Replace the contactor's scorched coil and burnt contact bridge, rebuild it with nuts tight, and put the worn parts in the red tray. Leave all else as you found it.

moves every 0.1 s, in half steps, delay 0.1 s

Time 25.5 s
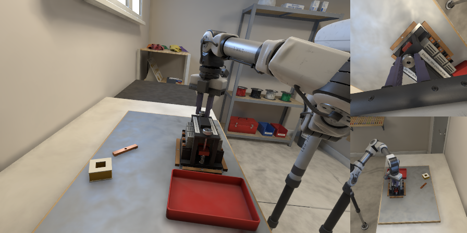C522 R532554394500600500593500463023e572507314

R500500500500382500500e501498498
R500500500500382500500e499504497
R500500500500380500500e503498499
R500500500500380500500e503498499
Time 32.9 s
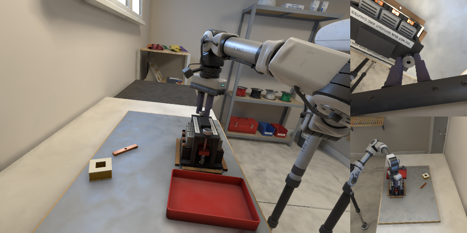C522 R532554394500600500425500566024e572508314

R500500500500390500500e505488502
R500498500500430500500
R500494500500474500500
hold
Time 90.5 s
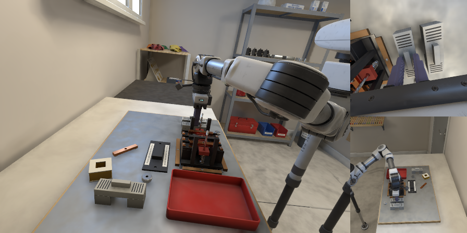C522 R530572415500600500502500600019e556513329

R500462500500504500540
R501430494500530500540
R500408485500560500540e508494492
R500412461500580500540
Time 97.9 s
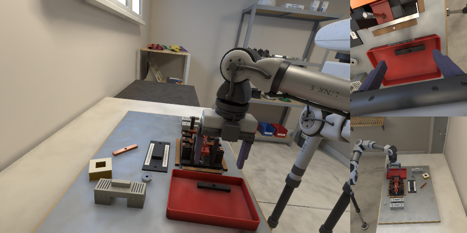C522 R536559342500600500600500495080e610515294

R490444587500496500460
R488472602500496500472
R487498608
R488520606500498500500e415504530
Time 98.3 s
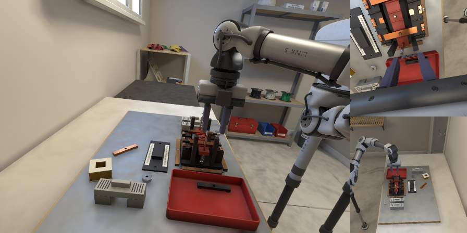C522 R533551363500600499600500497037e596506301

R490548587e420528522
R492572562
R497570531
R500556509
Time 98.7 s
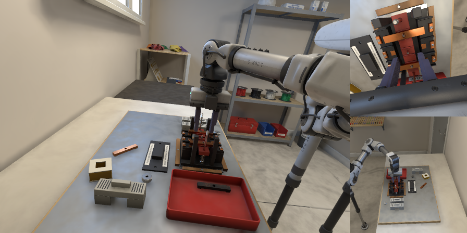C522 R531563377500600499600500498037e585510304

R500540500
R500526500
R500512500
hold
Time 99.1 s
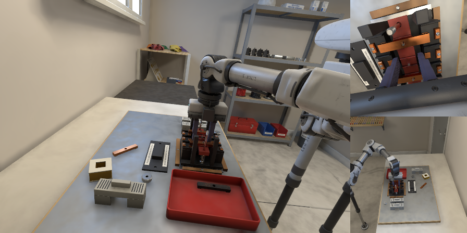C522 R531570377500600500600500498037e583514304

hold
R500500500500500500481
hold
hold
hold
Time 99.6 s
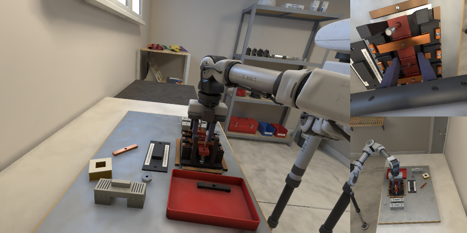C522 R531570377500600500600500498030e583515304

hold
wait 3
R500468500
R500432500
R500400500
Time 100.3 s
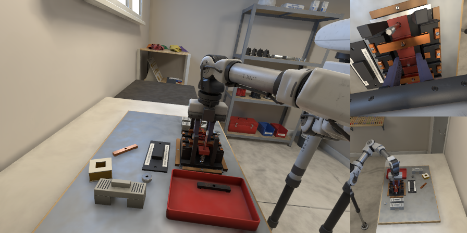C522 R531566377500600500600500498030e584512304

R496386505
R481406522
R462440542
R443474560e428494554
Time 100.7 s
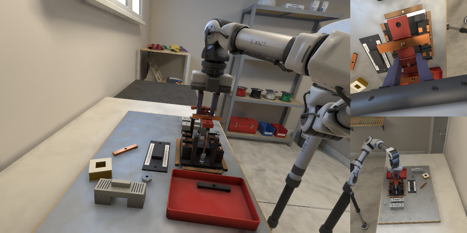C522 R530547379500600500600500498030e583505308

R431496572e409518563
R427514577
R427524577
R430536574
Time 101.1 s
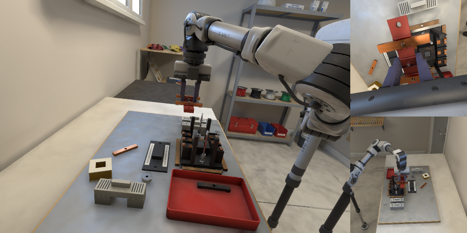C522 R514546396501600500600499498030e562506326

R435552568
R444572556
R455586548
R468596534
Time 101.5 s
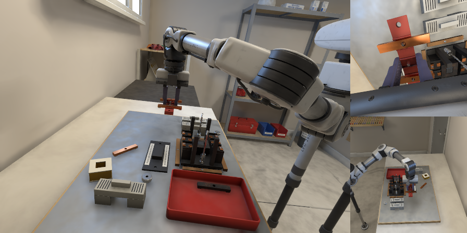C522 R501559409501600499600499498030e551512338

R478598521
R489586510
R497566503
R500542500
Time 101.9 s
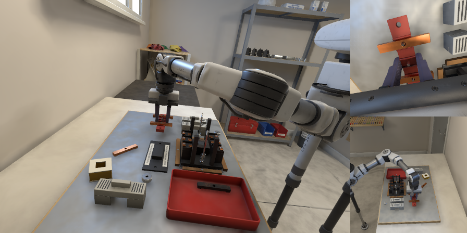C522 R497576413500600499600500498030e547520339

R500526500502500501510
R500514500500498500507
hold
R501504498500500500500
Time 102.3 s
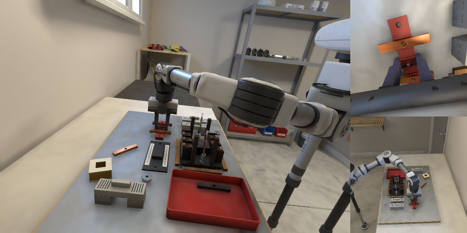C522 R497583414500600500600500498030e546523339

hold
hold
hold
hold
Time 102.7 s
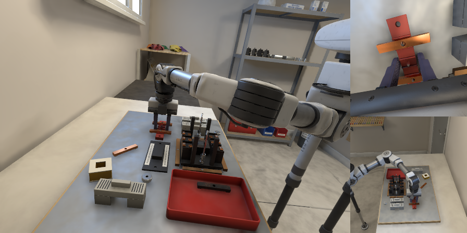C522 R497583413500600500600500498037e546523339

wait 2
R500472500
R500442500500496500529
R504414495500478500500
R512400488500458500500
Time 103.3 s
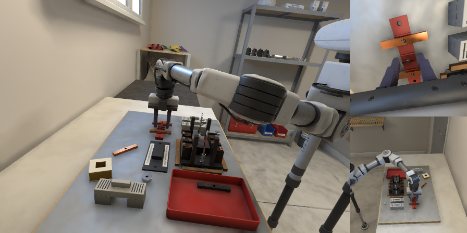C522 R497575413500600500600500501037e548517339

R527400473500446500500
R541410457500440500500
R556428442500434500500e548472447
R565444432499432497500e555484435
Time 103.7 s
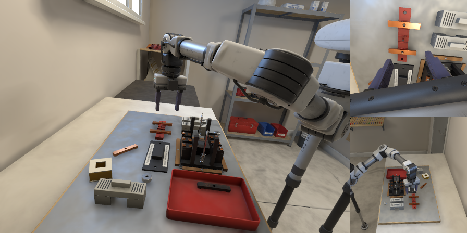C522 R504554406499600500591501542066e557507331

R571464424499430497500e566482429
R574478421500430500500e570496426
R575492419500432500500e574506426
R571510424501434498500e582502433
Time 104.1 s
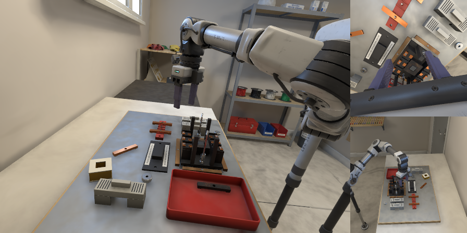C522 R517547392499600500563501578066e568505320

R558544438501436498500e574502445
R542572455499442497500e547530453
R525576474501454498500e518550464
R511566490500468500500e503542479
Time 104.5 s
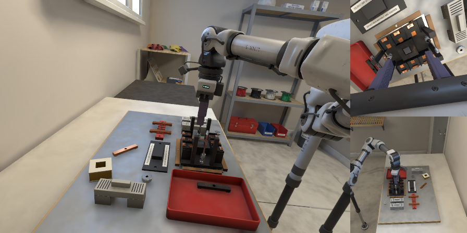C522 R530555379500600500520500598066e583507307

R503546497500480500500
R503528499500488500500
R500514500500494500500
hold
